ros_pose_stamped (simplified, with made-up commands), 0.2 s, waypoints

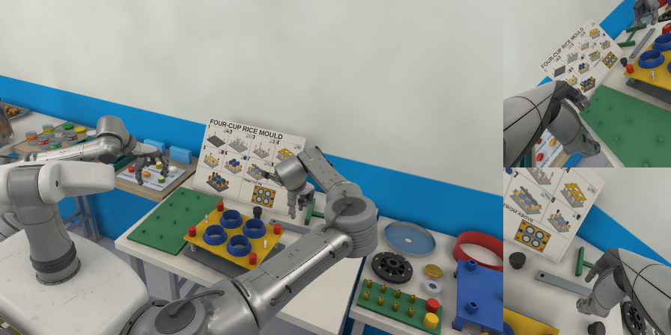R 769 -138 124, -3 0 -100, 99 -10 -3, 22, tips 14 24 134, 16 77 135, 7 47 80, -11 43 71. L 594 331 187, 0 -1 -100, -96 26 0, 71, tips 12 -7 134, 26 -94 136, 7 -94 135, -10 -44 71. Base. Camera -171 -496 893, 74 42 -52, 51 -86 3
right_pose: {position: {x: 0.7690, y: -0.1377, z: 0.1235}, orientation: {x: -0.740, y: -0.672, z: 0.014, w: 0.010}}
right_gripper: {position: 0.0222}
right_thumb: {thumb_x: 0.0142, thumb_y: 0.0237, thumb_z: 0.1341}
right_index: {index_x: 0.0163, index_y: 0.0774, index_z: 0.1351}
right_middle: {middle_x: 0.0071, middle_y: 0.0468, middle_z: 0.0800}
right_ring: {ring_x: -0.0108, ring_y: 0.0432, ring_z: 0.0712}
left_pose: {position: {x: 0.5941, y: 0.3315, z: 0.1871}, orientation: {x: 0.607, y: -0.795, z: 0.003, w: 0.000}}
left_gripper: {position: 0.0706}
left_thumb: {thumb_x: 0.0115, thumb_y: -0.0075, thumb_z: 0.1340}
left_index: {index_x: 0.0255, index_y: -0.0940, index_z: 0.1355}
left_middle: {middle_x: 0.0072, middle_y: -0.0945, middle_z: 0.1354}
left_ring: {ring_x: -0.0103, ring_y: -0.0438, ring_z: 0.0710}
base: {forward: 0.0000, left: 0.0000, turn_left: 0.000}

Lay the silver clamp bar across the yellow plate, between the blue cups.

right_pose: {position: {x: 0.8029, y: -0.1529, z: 0.0864}, orientation: {x: -0.695, y: -0.719, z: 0.012, w: 0.010}}
right_gripper: {position: 0.0226}
right_thumb: {thumb_x: 0.0142, thumb_y: 0.0247, thumb_z: 0.1341}
right_index: {index_x: 0.0163, index_y: 0.0774, index_z: 0.1356}
right_middle: {middle_x: 0.0070, middle_y: 0.0469, middle_z: 0.0800}
right_ring: {ring_x: -0.0109, ring_y: 0.0432, ring_z: 0.0704}
left_pose: {position: {x: 0.5941, y: 0.3316, z: 0.1870}, orientation: {x: 0.607, y: -0.795, z: 0.003, w: 0.001}}
left_thumb: {thumb_x: 0.0114, thumb_y: -0.0077, thumb_z: 0.1340}
left_index: {index_x: 0.0255, index_y: -0.0942, index_z: 0.1356}
left_middle: {middle_x: 0.0071, middle_y: -0.0948, middle_z: 0.1354}
left_ring: {ring_x: -0.0104, ring_y: -0.0439, ring_z: 0.0707}
